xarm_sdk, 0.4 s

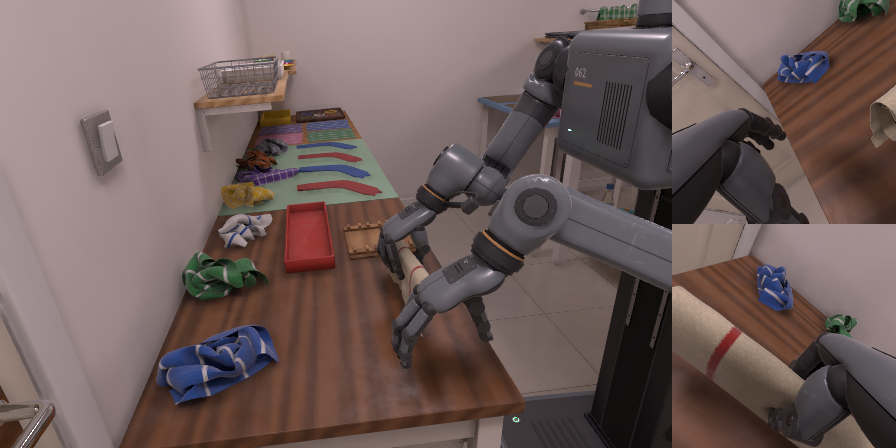R 497 47 886, 0 0 -100, 100 2 0, 8, tips 15 28 123, 24 53 126, 6 52 126, -14 60 120. L 490 301 922, -2 0 -100, -100 -2 2, 96, tips 17 13 122, 29 -106 123, 6 -107 125, -18 -107 121. Base. Camera 632 783 1325, -1 -91 -41, -100 5 -8
right.set_servo_cartesian([497.0, 47.3, 885.5, -179.8, -0.3, 91.4])
right.set_gripper_position(71)
right.move_thumb(15.1, 28.0, 122.9)
right.move_index(24.0, 53.4, 125.6)
right.move_middle(5.6, 51.5, 125.9)
right.move_ring(-13.8, 60.0, 120.2)
left.set_servo_cartesian([489.7, 300.8, 921.6, 179.1, 0.1, -88.8])
left.set_gripper_position(850)
left.move_thumb(16.9, 12.5, 121.9)
left.move_index(29.1, -106.1, 123.0)
left.move_middle(5.6, -107.1, 124.5)
left.move_ring(-18.0, -107.0, 120.8)
base.move(0.0, 0.0, 0.0)

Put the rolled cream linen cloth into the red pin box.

right.set_servo_cartesian([503.5, 30.5, 887.9, -179.8, -0.2, 91.4])
right.set_gripper_position(0)
right.move_thumb(19.5, 57.0, 113.0)
right.move_index(22.1, 33.0, 116.7)
right.move_middle(5.6, 39.4, 119.9)
right.move_ring(-13.7, 57.4, 119.4)
left.set_servo_cartesian([489.5, 300.8, 921.7, 179.1, 0.1, -88.8])
left.move_thumb(16.7, 12.6, 121.8)
left.move_index(28.7, -106.2, 123.0)
left.move_middle(5.6, -107.6, 124.9)
left.move_ring(-18.3, -107.4, 121.0)
